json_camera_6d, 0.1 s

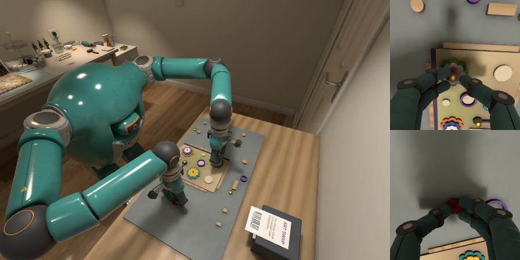R -68 238 654, 3 74 67, -74 -44 51, 9, tips 0 -13 145, 12 14 146, -12 12 147. L 89 113 753, 3 74 68, -47 61 -64, 13, tips 0 15 146, 12 -14 146, -12 -14 147. Base. Camera 641, -3 -74 -67
{"right": {"position": [-0.068, 0.238, 0.654], "rotation": [-0.671, 0.513, -0.535, -0.741, -0.435, 0.511], "gripper": 0.009, "thumb": [0.000, -0.013, 0.145], "index": [0.012, 0.014, 0.146], "middle": [-0.012, 0.012, 0.147]}, "left": {"position": [0.089, 0.113, 0.753], "rotation": [0.884, 0.296, -0.362, -0.466, 0.608, -0.642], "gripper": 0.013, "thumb": [0.000, 0.015, 0.146], "index": [0.012, -0.014, 0.146], "middle": [-0.012, -0.014, 0.147]}, "base": [0.000, 0.000, 0.000]}

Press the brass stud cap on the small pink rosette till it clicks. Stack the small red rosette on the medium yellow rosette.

{"right": {"position": [-0.068, 0.239, 0.654], "rotation": [-0.671, 0.513, -0.536, -0.741, -0.436, 0.510], "gripper": 0.000, "thumb": [0.000, -0.010, 0.144], "index": [0.012, 0.011, 0.146], "middle": [-0.012, 0.009, 0.145]}, "left": {"position": [0.094, 0.100, 0.753], "rotation": [0.884, 0.295, -0.362, -0.466, 0.608, -0.643], "gripper": 0.013, "thumb": [0.000, 0.016, 0.146], "index": [0.012, -0.015, 0.147], "middle": [-0.012, -0.014, 0.147]}, "base": [0.000, 0.000, 0.000]}
